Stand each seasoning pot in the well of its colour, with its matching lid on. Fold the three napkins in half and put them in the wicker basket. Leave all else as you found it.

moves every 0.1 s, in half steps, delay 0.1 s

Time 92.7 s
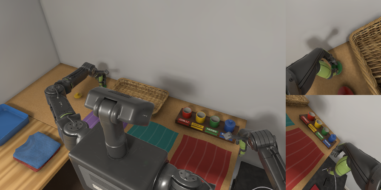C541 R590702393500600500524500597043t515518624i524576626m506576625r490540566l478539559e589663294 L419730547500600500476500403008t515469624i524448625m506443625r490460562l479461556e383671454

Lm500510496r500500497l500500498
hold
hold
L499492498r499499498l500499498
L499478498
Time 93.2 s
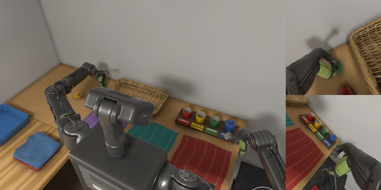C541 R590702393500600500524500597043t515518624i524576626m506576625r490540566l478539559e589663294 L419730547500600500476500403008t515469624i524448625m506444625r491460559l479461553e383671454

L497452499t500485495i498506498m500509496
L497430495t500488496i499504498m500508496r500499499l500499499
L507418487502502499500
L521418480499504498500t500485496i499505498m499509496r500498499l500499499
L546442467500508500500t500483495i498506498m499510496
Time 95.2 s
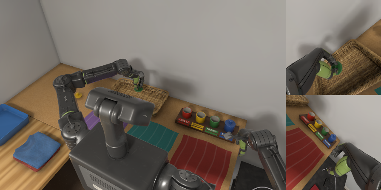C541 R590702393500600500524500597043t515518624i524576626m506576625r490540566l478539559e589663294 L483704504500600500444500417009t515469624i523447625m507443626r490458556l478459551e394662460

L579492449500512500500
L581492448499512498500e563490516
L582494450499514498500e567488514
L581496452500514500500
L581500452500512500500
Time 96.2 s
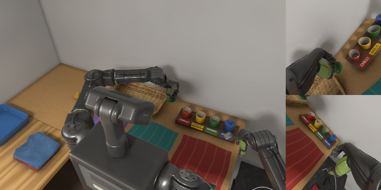C541 R590702393499600500524500597043t515518624i524576626m506576625r490540566l478539559e589662294 L526703479500600500426500433009t515469624i523447625m507443626r490458556l478459551e430660466

L583498451499512498500t499487497i499503499
L581500452499514498500t499487496
L582498454502514499500
L582498454502512499500e581496468
L581498452501512497500t500487496i500504498m500510495e581494464
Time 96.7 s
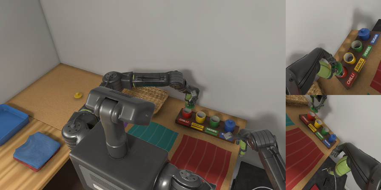C541 R590702393499600500524500597043t515518624i524576626m506576625r490540566l478539559e589663294 L552703465500600500418500443009t515469624i523447625m506443626r490458556l478459551e452660461

L579498453499512498500t500485495i499505498m500511495
L581498452500514500500t500483494i499506497m499512494
L580500455502514499500t500484495i499504498m499511494
L566512463501510497500t501482494i499505498m499512494
L549522472499506498500
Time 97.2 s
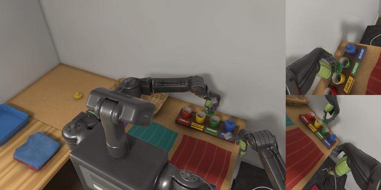C541 R590702393499600500524500597043t515518624i524576626m506576625r490540566l478539559e589663294 L573704453500600500412500453008t515469624i523447624m506443626r490458556l478459551e474661449

L525526487
L505522497502502499500t500485495i499504499m498511495
L496510502t500487496i499503499m498510495
L496502500t500488496i499502499
L497498499
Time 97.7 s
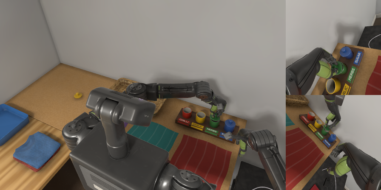C541 R590702393499600500524500597043t515518624i524576626m506576625r490540566l478539559e589663295 L580710450500600500410500456008t515469624i524447625m505443626r490458556l478459551e480664443

Li499503499
hold
hold
L496496500
L494496501
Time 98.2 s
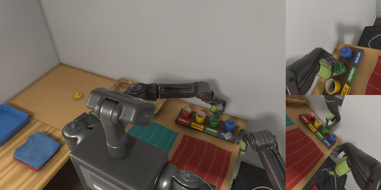C541 R590702393499600500524500597043t515518624i524576626m506576625r490540566l478539559e589663294 L580710450500600500410500456009t515469624i523447625m505443625r490458556l478459551e480664443

hold
hold
hold
L499498498
L502500499
L502502499
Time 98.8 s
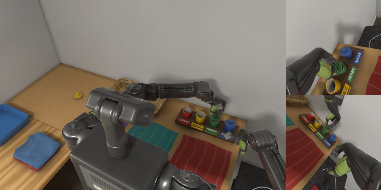C541 R590702393499600500524500597043t515518624i524576626m506576625r490540566l478539559e589663294 L580710450500600500410500456009t515469624i523447625m505443625r490458556l478459551e480664444

L502502499
L500502500
L498504501
L497504499
L497502499
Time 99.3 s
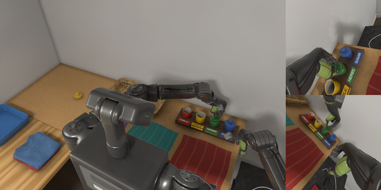C541 R590702393499600500524500597043t515518624i524576626m506576625r490540566l478539559e589663294 L581711450500600500410500456009t515469624i523447625m505443625r490458556l478459551e481665443

L497502499
L496502500
L496502500
L497502499
L497504499
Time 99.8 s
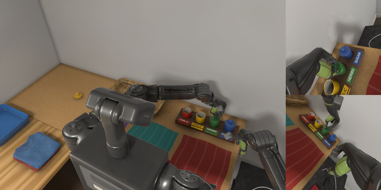C541 R590702393499600500524500597043t515518624i524576626m506576625r490540566l478539559e589663294 L581713450500600500410500456009t515469624i523447625m505443625r490458556l478459551e481666443

hold
L496502500
L496504500t499487497m500509496
L497504499
L497506499t499485496i499503499m500509496
L497498499t499482494i499505498m500511495
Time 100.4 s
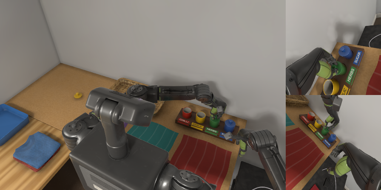C541 R590702393499600500524500597043t515518624i524576626m506576625r490540566l478539559e589663295 L581713450500600500410501456009t515469624i523447625m505444625r490458556l478459551e481667443

hold
hold
hold
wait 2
L496500500t499487496i500502499m500509496
L496502500
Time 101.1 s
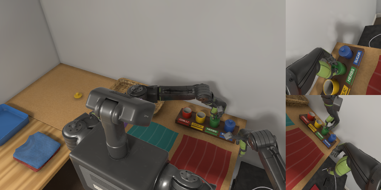C541 R590702393499600500524500597043t515518624i524576626m506576625r490540566l478539559e589663295 L581713450500600500410500456008t515469624i523448625m506443625r490458556l478459551e481667443

L497504499t499486496
Lt499484495i499503499m499510495
Lt500482494i499504499
Lt500481493m499511494
Li499504498m499511495
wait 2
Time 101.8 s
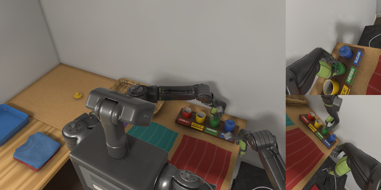C541 R590702393499600500524500597043t515518624i524576626m506576625r490540566l478539559e589663295 L581713450500600500410500456008t515469624i524448625m507443625r490458556l478459551e481667443

Lt500490498i499502500m500506498
L496500500t500500501i500500501m501500500
Lt500502500i500498500m500498500
L497500499t500504500i500496500m500496500
Lt500508499i501486501m500489500r500501502l500501501
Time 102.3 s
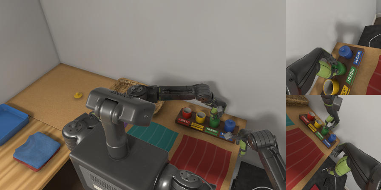C541 R590702393499600500524500597043t515518624i524576626m506576625r490540566l478539559e589663295 L581713450500600500410500456012t515471625i524447625m507442625r490458556l478459551e481667443

Lt500508500i500484500m500488500r500503503l501502505
Lt500503500i501483499r500502506l500501504
Lt500498500i499490499m500497500r500501504l501502504
L497494499i500498500m500501500r500500503l500501505
L497486499i500503501r500500502
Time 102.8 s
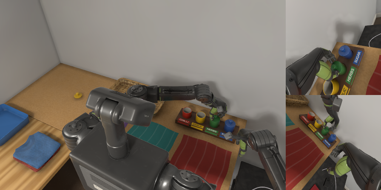C541 R590702393499600500524500597043t515518624i524576626m506576625r490540566l478539559e589663295 L581714450500600500410500456032t515476624i524428624m507430625r490460561l478461555e481667443

L495474498t500498500i500498501m500499500r500500504
L487456500t501495499i500499500m500501500r500500502l501499500
L476444506499498498500t500501500i500501500m500499500r500500502l501500501
L449456518500492500500i500503500r500500501
L422478528500486500500l500500501
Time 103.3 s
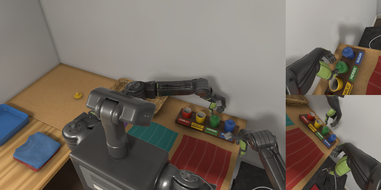C541 R590702393499600500524500597043t515518624i524576626m506576625r490540566l478539559e589663294 L577704451501600500411501455028t515473624i524429625m507431625r490460565l479461559e479663445

L408490535500484500500e421488556
L406494536498486501500
L407496534498486501500
L410496532500486500500
L409498533500486500500
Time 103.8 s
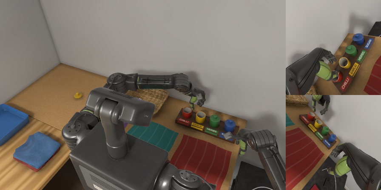C541 R590702393499600500524500597043t515518624i524576626m506576625r490540566l478539559e589663294 L553703461501600500418501443030t515475624i524430625m507430625r490460566l479461560e458661459

L408498535498488501500e423498525
L408498535499488503500e420492520
L407496534501486502500t500501500
L407496534500486500500
L408496535500486500500
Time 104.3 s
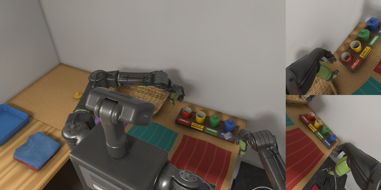C541 R590702393499600500524500597043t515518624i524576626m506576625r490540566l478539559e589663294 L528702471501600500426501433030t515476624i524430625m507430625r490460566l479461560e435661465

L410498534498486501500
L409498533498486501500e421500497
L407498534500486500500e418496491
L408496535501486502500i500499500
L408498535501488502500
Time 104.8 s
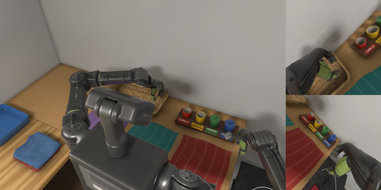C541 R590702393499600500524500597043t515518624i524576626m506576625r490540566l478539559e589663294 L504702480501600500436501423031t515476624i524430625m507430625r490460566l479461560e412661465

L410496534500488500500
L409498533498486501500
L407500534498486501500
L406502532500486500500
L408504531500486500500e430502462
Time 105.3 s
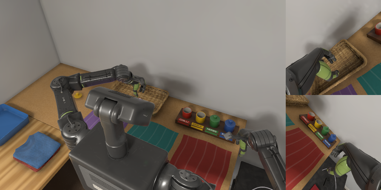C541 R590702393499600500524500597043t515518624i524576626m506576625r490540566l478539559e589663294 L479702490500600500446500416031t515476624i524430625m507430625r490460566l479461560e391663459

L408504531500486500500e436500461
L408504531501486502500e439500458
L408506531501486502500
L410506532500488500500
L409504530500488500500
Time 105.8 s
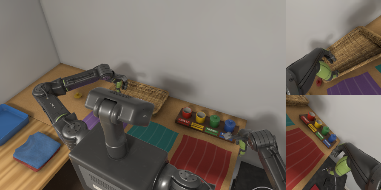C541 R590702393499600500524500597043t515518624i524576626m506576625r490540566l478539559e589663294 L454704499500600500457500410031t515476624i524430625m507430625r490460566l479461560e374664448

L408504531500486500500
L409504533500486500500
L410506532500486500500
L409506530501486502500
L409506530501486502500
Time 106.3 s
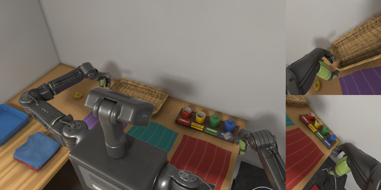C541 R590702393500600500524500597043t515518624i524576626m506576625r490540566l478539559e589663294 L429706508501600500469500405031t515476624i524430625m507430625r490460566l479461560e363665437

L408506531500486500500
L409504533500486500500
L410504532500486500500
L410506532500486500500
L409506530501486502500
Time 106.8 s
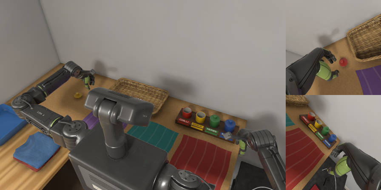C541 R590701393500600500524500597043t515518624i524576626m506576625r490540566l478539559e589663294 L404708516501600500482500402031t515476624i524430625m507430625r490460566l479461560e357665430

L411506529501488502500
L415516527500488500500
L424532527502488499500
L450550517
L479560507501498502500
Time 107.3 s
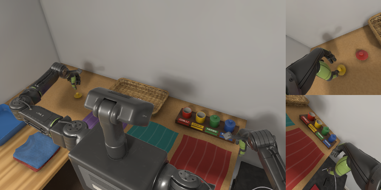C541 R590701393500600500524500597043t515518624i524576626m506576625r490540566l478539559e589663294 L382714524501600500493500400031t515476624i524430625m507430625r490460566l479461560e356665427

L494548501
L497528499
L499512498
hold
hold
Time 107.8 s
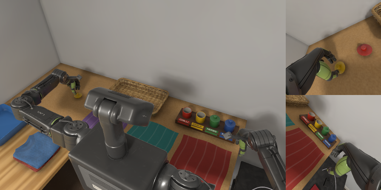C541 R590701393500600500524500597043t515518624i524576626m506576625r490540566l478539559e589663294 L380723525500600500493500400031t515476624i524430625m507430625r490460566l479461560e356665428

hold
hold
L504498500
L507498501
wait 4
L500500500
L501504502
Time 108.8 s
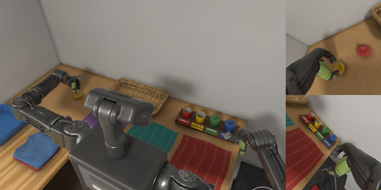C541 R590701393500600500524500597043t515518624i524576626m506576625r490540566l478539559e589663294 L381723525500600500493500400031t515476624i524430625m507430625r490460566l479461560e357665428

L503506501
L504508503
L503510501
L503510501
L503510501
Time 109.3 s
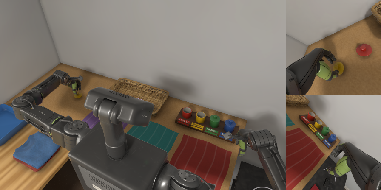C541 R590701393500600500524500597043t515518624i524576626m506576625r490540566l478539559e589663294 L381726525500600500493500400031t515476624i524430625m507430625r490460566l479461560e357665429

L503510501
L502508499
L500508500
L500508500
L502504499
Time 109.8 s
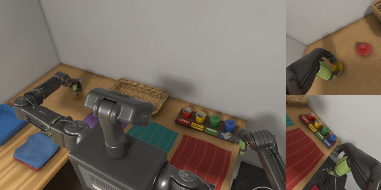C541 R590701393500600500524500597043t515518624i524576626m506576625r490540566l478539559e589663294 L381729526500600500493500400031t515476624i524430625m507430625r490460566l479461560e357666430

L502502499
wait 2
Lt500499500i500502500m500501500
Lt500496500i500505500m500504500
hold
Lt500496500i500505500m500504500
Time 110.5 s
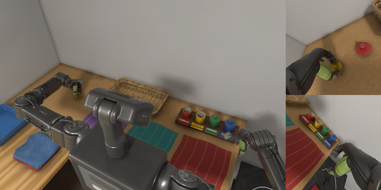C541 R590701393500600500524500597043t515518624i524576626m506576625r490540566l478539559e589663294 L381730526500600500493500400030t515476624i524430625m507431625r490460566l479461560e358666430

Lt500497500i500505500m500504500
Lt500497500i500505500m500504500
Lt500497500i500505500m500504500
Lt500497500i500505500m500504500
Lt500496500i500505500m500504500
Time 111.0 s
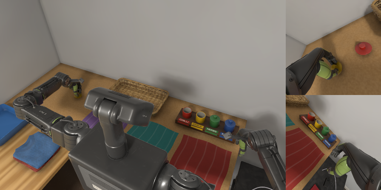C541 R590701393500600500524500597043t515518624i524576626m506576625r490540566l478539559e589663294 L381730526500600500493500400017t515470624i524439625m507438625r490460566l479461560e358666430

Li500505500m500504500
Lt500501500i500505500m500499500
Li500505500
Lt500497499i499501499m500502499
Lt501488497i499503498m499506498r500500499l500500498
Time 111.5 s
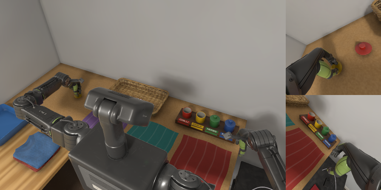C541 R590701393500600500524500597043t515518624i524576626m506576625r490540566l478539559e589663294 L381730526500600500493500400012t515470624i524446626m507439625r490460566l479461560e358666430

Lt501483495i498505497m499509497r500500497l501500497
Lt501486496
Lr500500497l501499497
Lr500500497
Ll500500498
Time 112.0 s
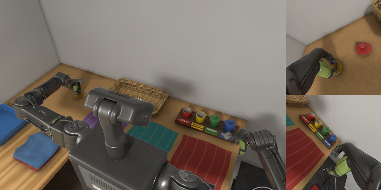C541 R590701393500600500524500597043t515518624i524576626m506576625r490540566l478539559e589663294 L381730526500600500493500400007t516466624i523448624m506440625r490460562l479460556e358666430

Lr500500497l500500498
hold
Lr500499497l500499498
hold
hold
L499498498t499488497i499503499r500499498l500499498
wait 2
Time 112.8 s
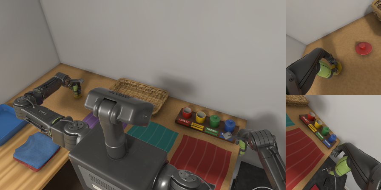C541 R590701393500600500524500597043t515518624i524576626m506576625r490540566l478539559e589663294 L381730525500600500493500400007t515466624i523448624m506440625r490459557l478459552e358666430

Lt500488496m500509496r499498499
hold
L500496500
L502486499
L502470499
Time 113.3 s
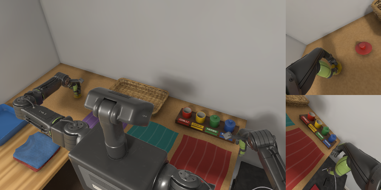C541 R590701393500600500524500597043t515518624i524576626m506576625r490540566l478539559e589663294 L381729525500600500493500400007t515466624i523448625m506440625r490457556l478459551e357666430

L501446497
L504428495
L514414492t499488496
L532420488498504501500t499486495i500504498m499510495
L561448479498510501500t500484494i499505498m499511495
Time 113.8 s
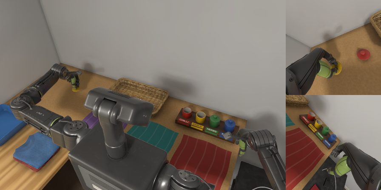C541 R590701393500600500524500597043t515518624i524576626m506576625r490540566l478539559e589663294 L383712524500600500493500400007t515466624i523448624m506440625r490457556l478459551e356665428

L587476472500514500500t500482494i499505498m499512495
L597488469500516500500t500483494
L597492469500516500500t500483494m500513494
L596492467498516501500
L594492468500516500500
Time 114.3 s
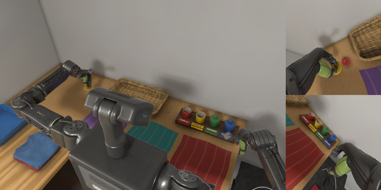C541 R590701393500600500524500597043t515518624i524576626m506576625r490540566l478539559e589663294 L406707516500600500480500402006t515465624i523449624m505440626r490457556l478459551e357664429

L595492470500518500500t499487495i500502499m500512494
L597494469500518500500t499489497i500501500m500511495
L595494470499516498500
L595492470499516498500t499489496
L594492468500516500500t499488496e533500541
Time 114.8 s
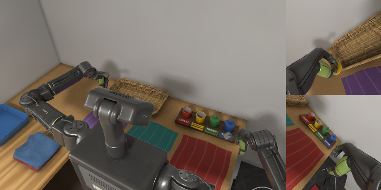C541 R590702393500600500524500597043t515518624i524576626m506576625r490540566l478539559e589663294 L432705508500600500465500406006t514466624i523449624m506440626r490457556l478459551e363666437

L594492468500516500500e536498542
L594490468500516500500e543498543
L594492468500516500500e549500544
L595492470499516498500
L594494468499516498500
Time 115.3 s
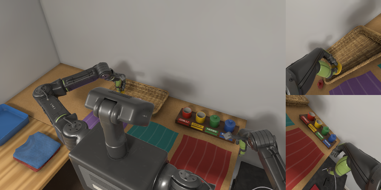C541 R590702393500600500524500597043t515518624i524576626m506576625r490540566l478539559e589663294 L458703499499600500451500413006t514466624i523449624m506440626r490457556l478459551e374666448

L594492468500516500500
L594492468500516500500
L593494466500516500500
L592498465500514500500e570494533
L591498463500514500500
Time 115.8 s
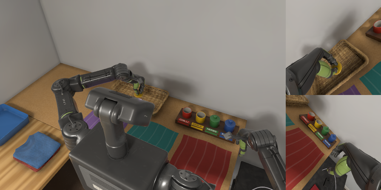C541 R590702393500600500524500597043t515518624i524576626m506576625r490540566l478539559e589663294 L484702490499600500438499421006t514466624i523449624m506440626r490457556l478459551e391667459

L591498463501514497500
L591500463501514497500
L589500464500516500500
L589498464500516500500
L591498463499514498500e583492508
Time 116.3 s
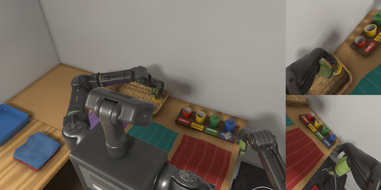C541 R590702393500600500524500597043t515518624i524576626m506576625r490540566l478539559e589663294 L509703480499600500428499431006t514466624i523449624m506440626r490457556l478459551e413666466

L591500463501514497500i500501500m500512494
L589498464502514499500t499487496
L589498464500514500500t499486495
L589498464499516498500m500513494
L589500462501516497500t499484494i499502499m500514493
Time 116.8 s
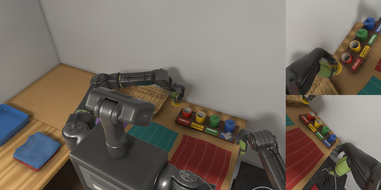C541 R590702393499600500524500597043t515518624i524576626m506576625r490540566l478539559e589663294 L535703470499600500419499441006t514466624i523449625m506440625r490457556l478459551e437665465

L589500462502514499500t500482494i499503499
L589498464500514500500e589494471
L586502466499514498500i500502499e581494466
L569512472501512497500
L549524481502508499500
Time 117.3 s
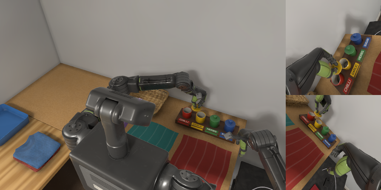C541 R590702393499600500524500597043t515518624i524576626m506576625r490540566l478539559e589663294 L560704461499600500412499453006t514466624i523450624m508440625r490457556l478459551e460665458

L523526492t500483494i499501500
L504520500t500488496i500499500m498513494
L496508502501500497500
hold
hold
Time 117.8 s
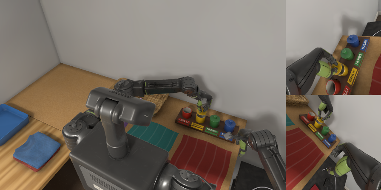C541 R590702393499600500524500597043t515518624i524576626m506576625r490540566l478539559e589663294 L565709459500600500411500455007t514466624i523449624m507440625r490457556l478459551e466668455

L497498499
hold
hold
L495498498
L493496499t500486495m498513493
Lt501486495
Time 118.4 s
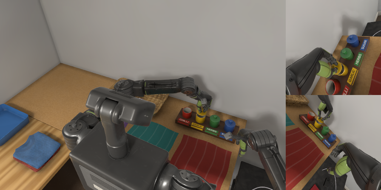C541 R590702393499600500524500597043t515518624i524576626m506576625r490540566l478539559e589663294 L564710459500600500411500455007t514466624i524449624m507440625r490457556l478459551e466668455

Lm499514493
Lt500486495i499501500
Lt499485495
L496500497
L495502496t499488496m499512494
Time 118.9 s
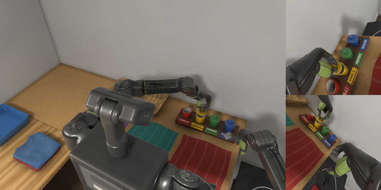C541 R590702393499600500524500597043t515518624i524576626m506576625r490540566l478539559e589663294 L564709459500600500411500455006t516466624i523448625m507440625r490457556l478459551e465668455

L495502496
L495502496
L496504497
L497504499
L497502499
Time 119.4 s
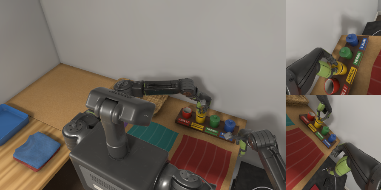C541 R590702393499600500524500597043t515518624i524576626m506576625r490540566l478539559e589663294 L564711458500600500411500455007t515466624i523448625m507440625r490457556l478459551e465669455

L497502499
L497502499
L497504499
L497504499
L497504499
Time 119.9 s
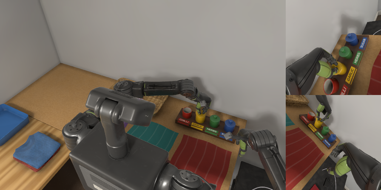C541 R590702393499600500524500597043t515518624i524576626m506576625r490540566l478539559e589663294 L564712458500600500411500455007t515466624i523448625m507441624r490457556l478459551e465670455

L497506499t498485495
Lt499483494i500502499m498512494
L496496502t499481493m498513494
L496496502
hold
